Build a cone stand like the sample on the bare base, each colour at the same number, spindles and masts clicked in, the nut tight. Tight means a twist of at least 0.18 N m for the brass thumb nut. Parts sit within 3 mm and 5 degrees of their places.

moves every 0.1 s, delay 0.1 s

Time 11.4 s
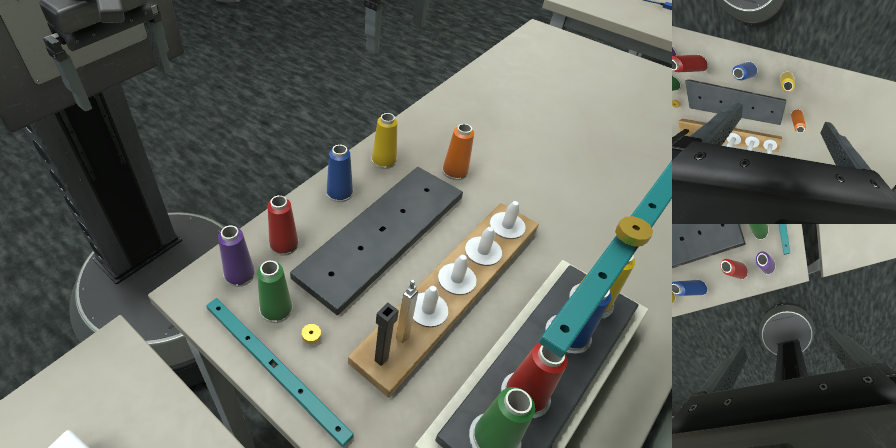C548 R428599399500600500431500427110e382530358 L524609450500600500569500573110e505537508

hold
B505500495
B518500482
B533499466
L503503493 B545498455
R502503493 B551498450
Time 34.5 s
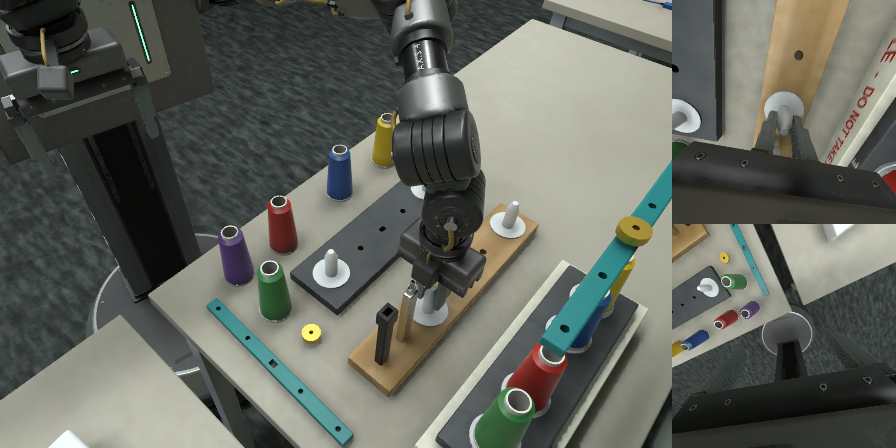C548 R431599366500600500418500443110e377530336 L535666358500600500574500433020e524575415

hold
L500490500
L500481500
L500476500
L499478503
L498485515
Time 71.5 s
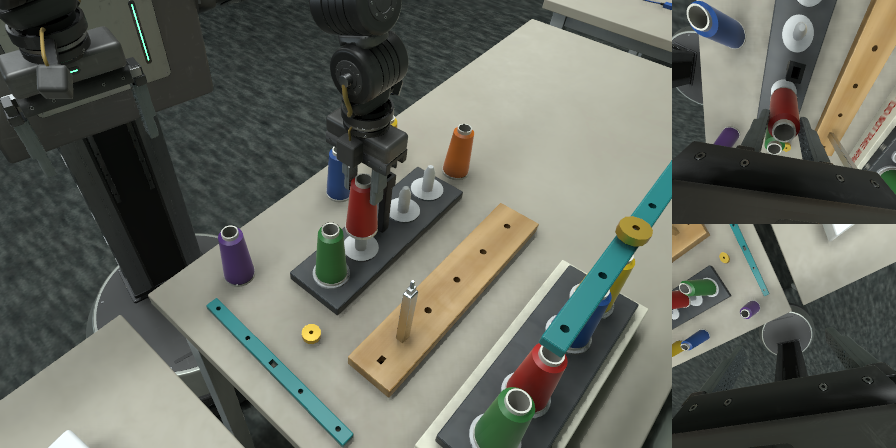C548 R431599366500600500418500443110e377530336 L510642390500600500574500433040e532550443

L500525501
L500522500
L500516500
L499511500500500500516
L499505500
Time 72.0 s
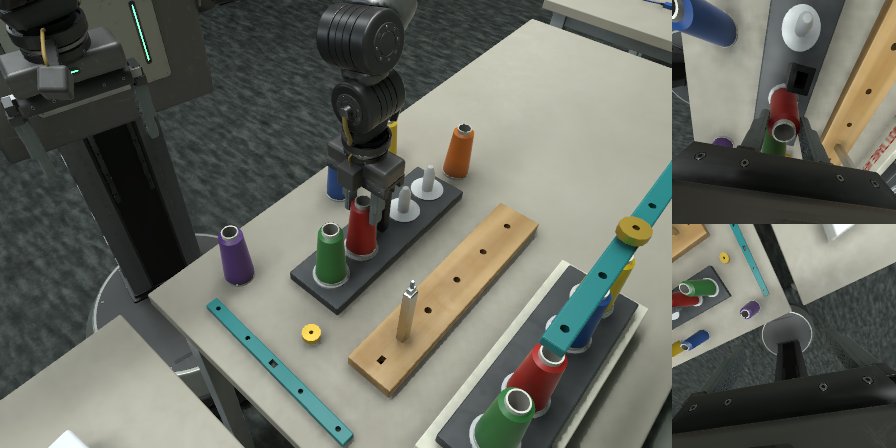C548 R431599366500600500418500443110e377530336 L510653390500600500574500433040e534558440

hold
hold
hold
hold
L500489500e497490503
L500477500e496483506
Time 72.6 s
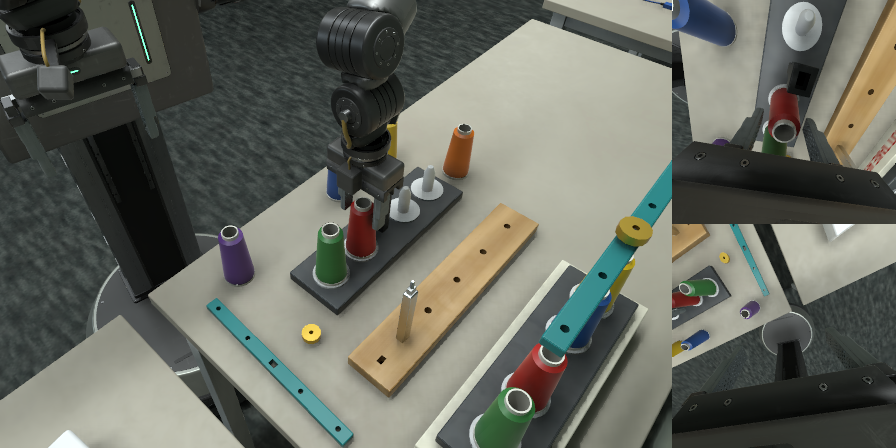C548 R431599366500600500418500443110e377530336 L510654390500600500574500433056e534559440

L500469500e495479509
L498468501
L490476507
L480486512
L474493515
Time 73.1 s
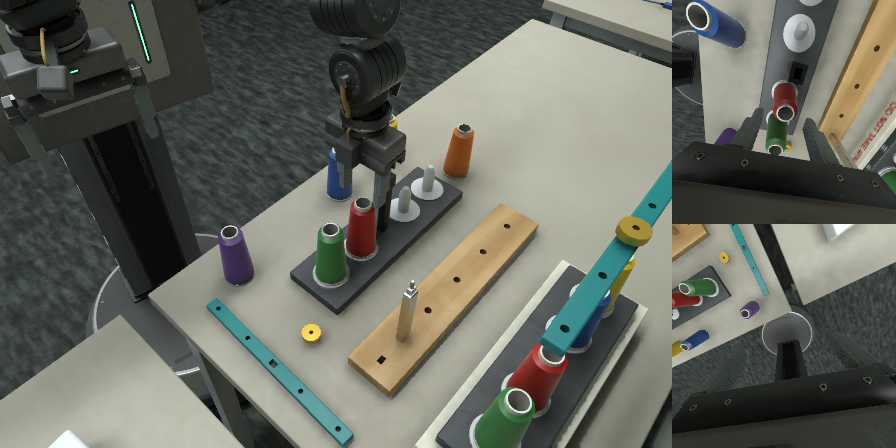C548 R431599366500600500418500443110e377530336 L508641391500600500574500433056e532550444

L472494516
L466494520e494489500
L461495523e492487498
L465496520
L475498515
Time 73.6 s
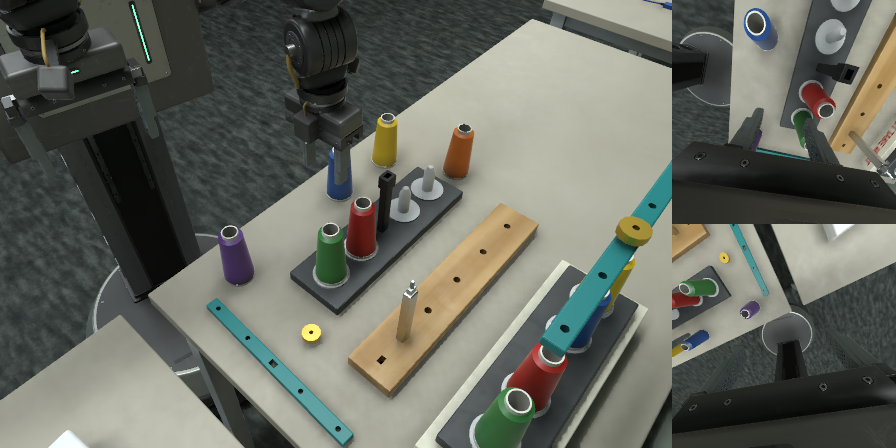C548 R431599366500600500418500443110e377530336 L493637400501600500574499433056e529545444

L487499508
hold
hold
hold
hold
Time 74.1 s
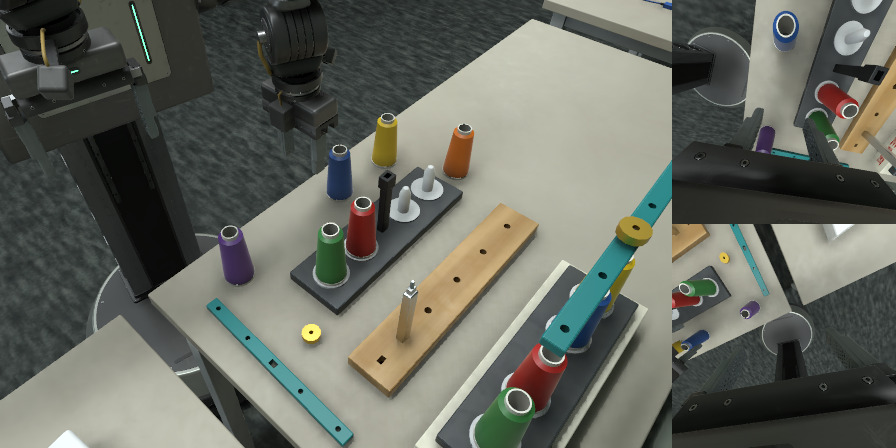C548 R431599366500600500418500443110e377530336 L486637405500600500574500433056e528543443

B500500503
B500500511
B500500524
L501500501 B500500537
B500500548
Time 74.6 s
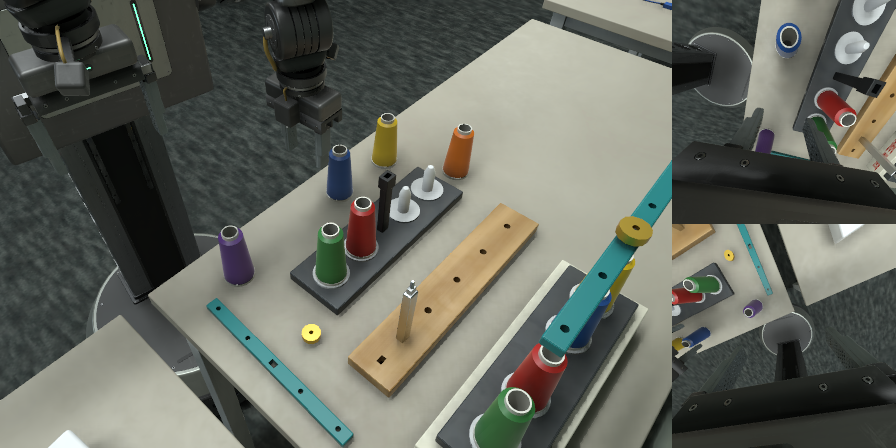C548 R435599368500600500421500439110e380530335 L488637409500600500577500437056e528543447

R502500502 L501500502 B500500557
B500500565
B501500571
B501500575
B501500579
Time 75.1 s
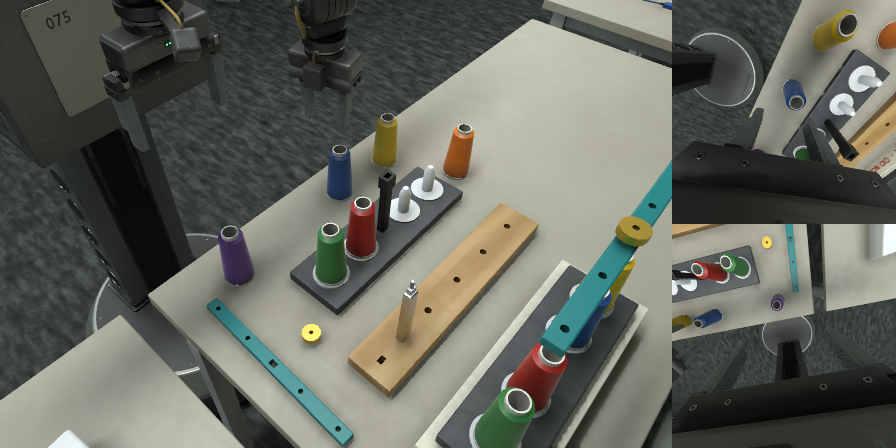C548 R453599381500600500437500423110e407530337 L496637434500600500590500456056e526543478

B500500578
B501500574
B501500567
B501500562
B501500553
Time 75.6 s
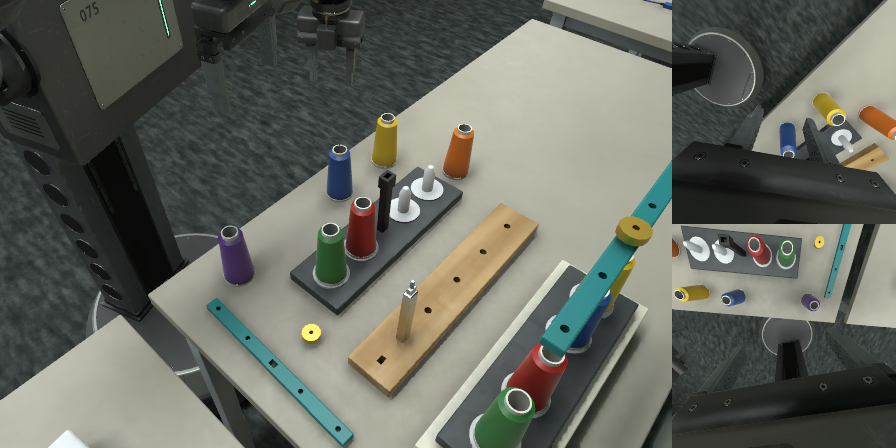C548 R471599402500600500460500408110e438530346 L497637464500600500598500483056e514543516

B501500543
R499499499 B500500531
B500500519
hold
L500500498
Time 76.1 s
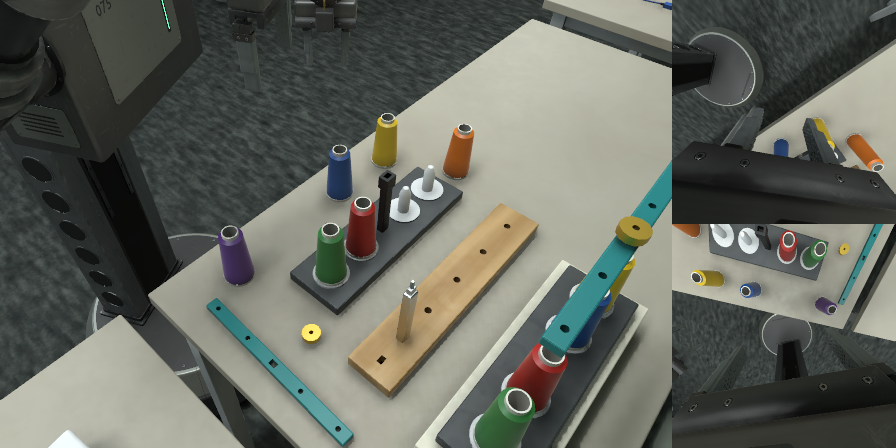C548 R476599412500600500472500404110e453530354 L495637477500600500600500495056e503543533

hold
L500500499
R500500500
hold
hold
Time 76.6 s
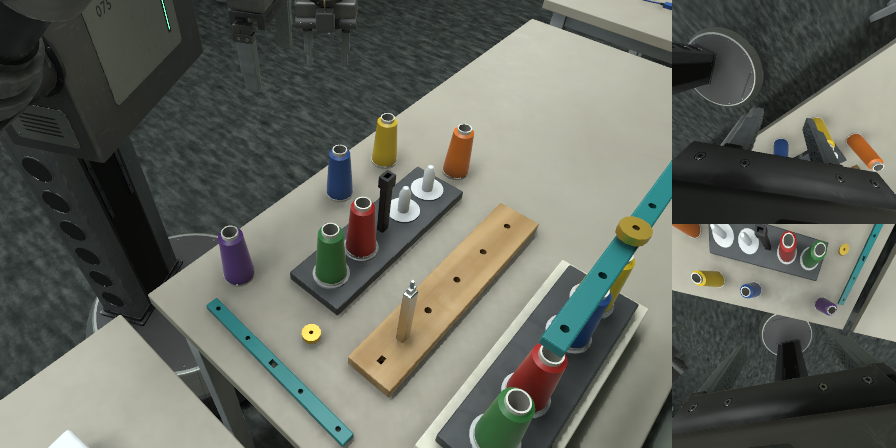C548 R476599412500600500472500404110e453530354 L495637477500600500600500495056e503543533

R493497494500503500500e491494494 L501502490500504500504
R485494488500507500500e480487486 L503504480500508500500
R475491479500512500500e466479478 L504506467500514500500
R467489472500516500500e454475474 L505507457500517500500
R464487470500517500500e448476472 L505509452500519500500
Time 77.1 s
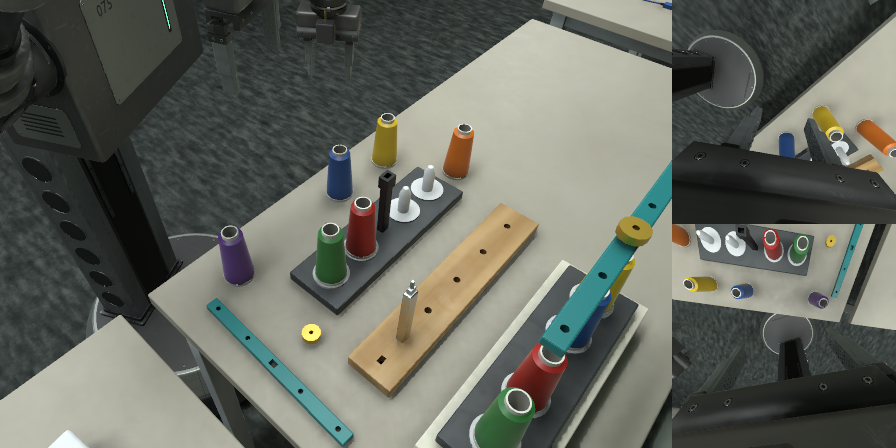C548 R469597406500600500460500408110e446525350 L496639467500600500598500481060e505544525

R465487472500517500500e453485472 L506510451500520500500
R473490478500513501500e467494477 L506510452500521499500
R482493486500509501500 L506510453499520499500
R491496493 L507510453499520500500
L507509456500518500500
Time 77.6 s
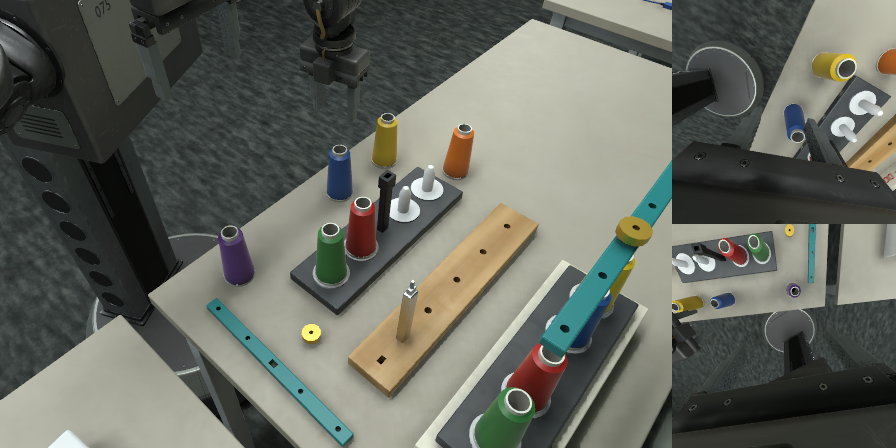C548 R455592395500600500440500420110e426518338 L499644443500600500586500448060e508548500

L505507465500515500500
L503505476499510499500
L502502488499505499500
hold
hold
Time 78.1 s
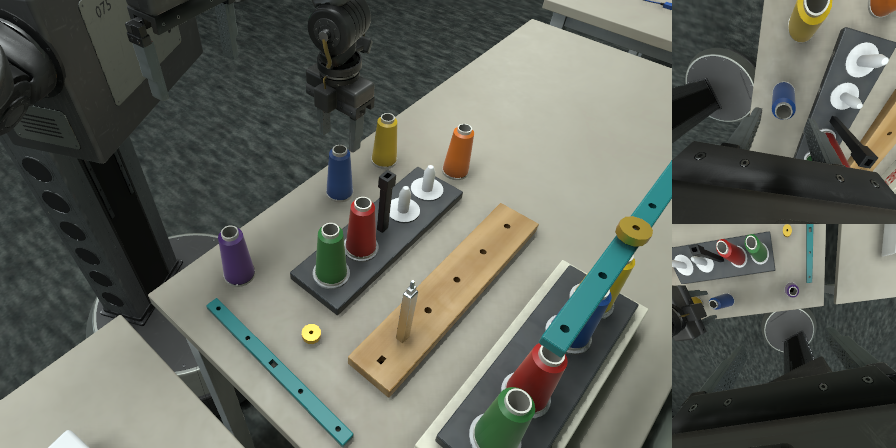C548 R455592394500600500440500420110e425518337 L501646429500600500574500433060e506551485

L500500500500500500500
hold
hold
L500508501
L499517502e504509498
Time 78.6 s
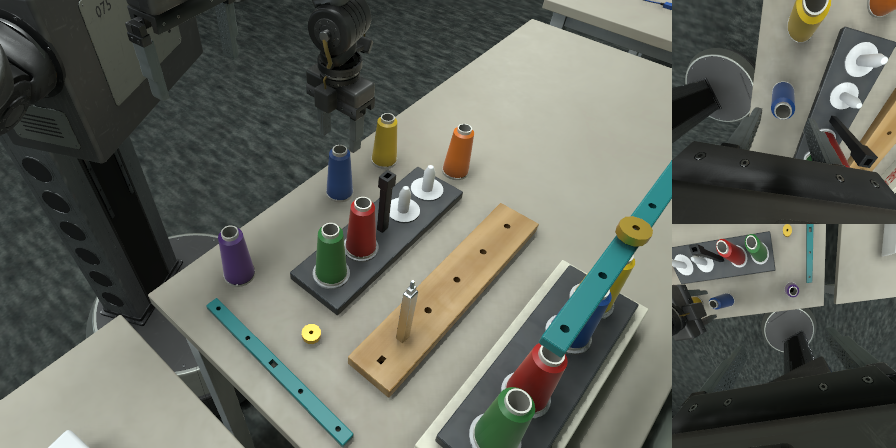C548 R455592394500600500440500420110e425518337 L501647429500600500574500433060e506551485

L499525501e505514495
L500527500
L501523500
L500515500
L499507500
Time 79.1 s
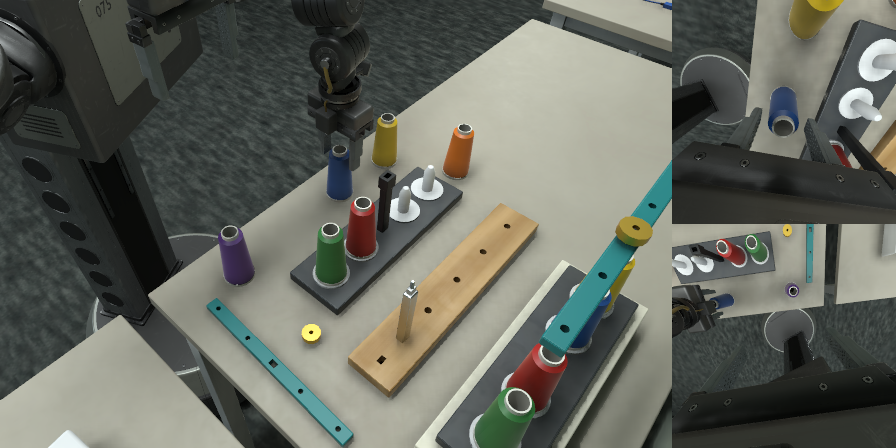C548 R455592394500600500440500420110e425518337 L501658429500600500574500433060e509558483

hold
hold
L500500500499501500468
hold
L500500501500500500500
hold
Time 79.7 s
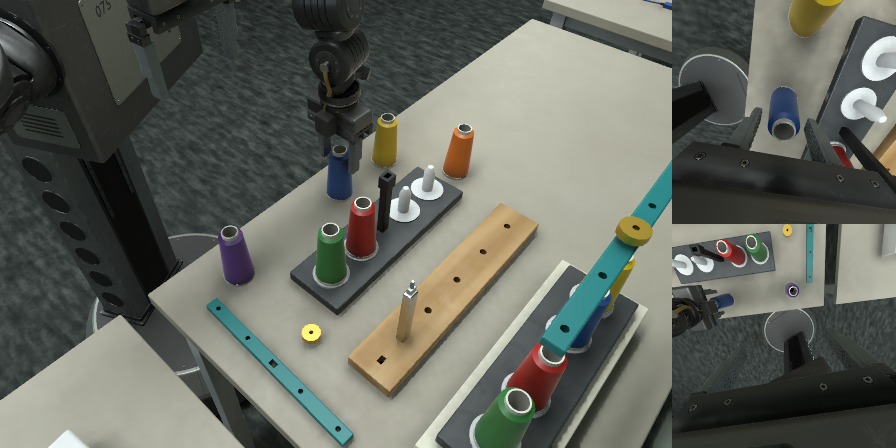C548 R455592394500600500440500420110e425518337 L501659429500600500573500432056e509560483

hold
hold
hold
hold
L500490500
L501479499
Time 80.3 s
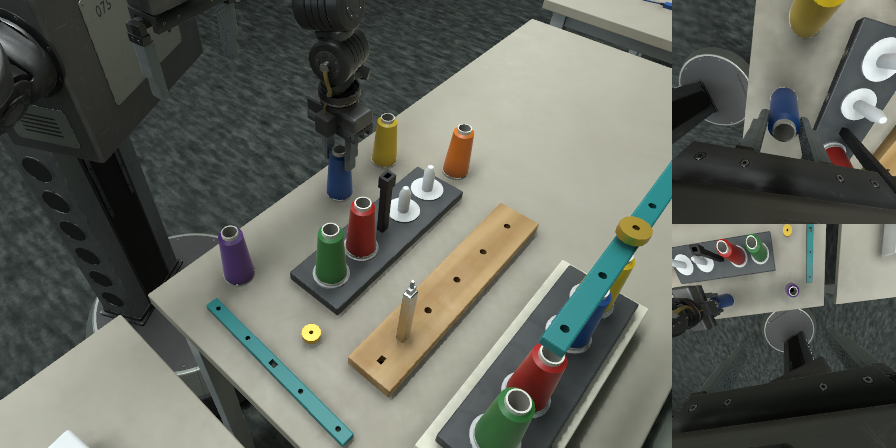C548 R455592395500600500440500420110e425518337 L501659430500600500574500432041e509560483

L506466497
R499500500 L511459494
L521459488e487474498
L530465482e487481490
L538475477e488490481
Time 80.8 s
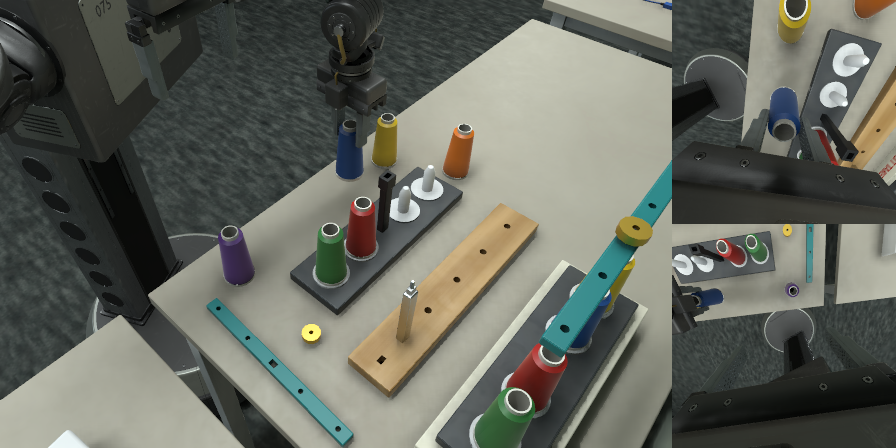C548 R455592395500600499440500420110e425518337 L507642426500600500574500432041e505549484

L542484475500500500500e489499474
L543491475e490506469
L540496478e491511468
L530504483e494514474
L518509490e497512483
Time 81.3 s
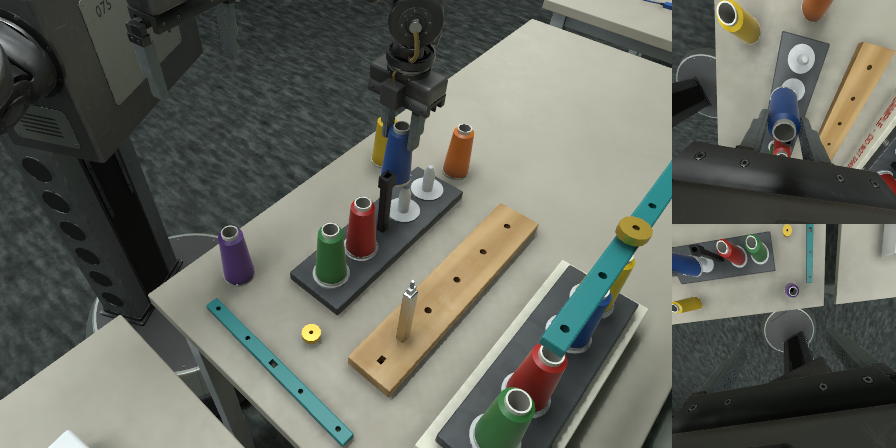C548 R455592394500600500440500420110e425518337 L527635414499600500574501432041e500549471

L508508496
hold
hold
hold
hold
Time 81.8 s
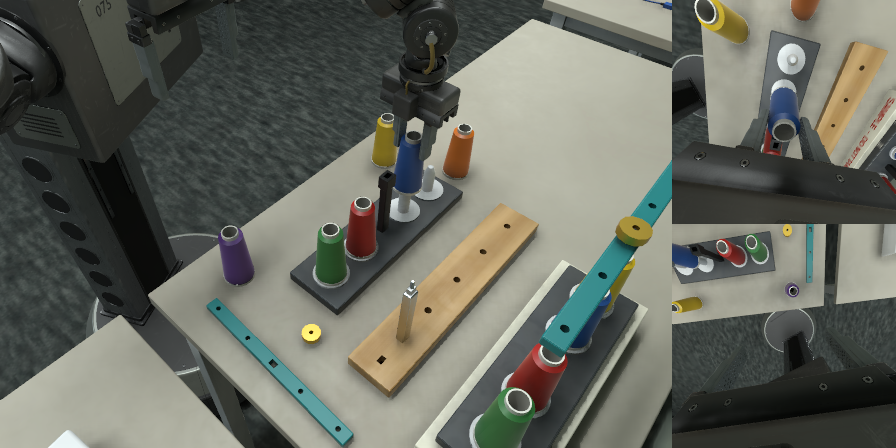C548 R455592395500600500440500420110e425518337 L530638413500600500574500432041e499553466

L499510499
L498521499
L499530499
L500532500
L500526500
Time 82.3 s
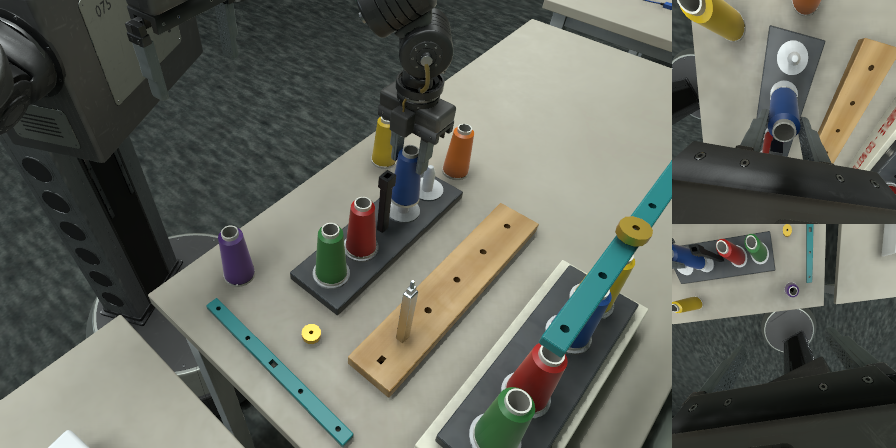C548 R455592394500600500440500420110e425518337 L530647412500600500574500432041e501557466

L500518500500500500515
L499508500
hold
hold
L500500500
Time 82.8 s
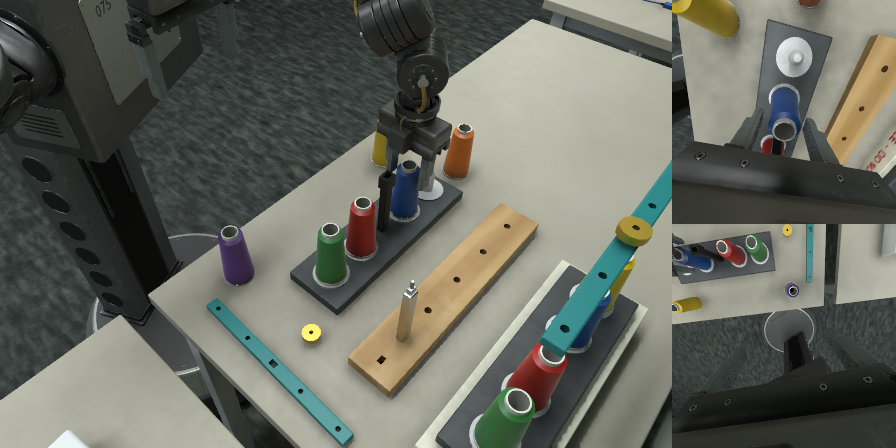C548 R455592394500600500440500420110e425518337 L530653412500600500574500432056e503563465

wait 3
R505503497501504500460 L500490500
R512507492501509500460 L500480500
R520511486501514500460e506507495 L500471500
R525514483500517500460e503503498 L500470503500500500504
R528516481500519500460e505504499 L498475518
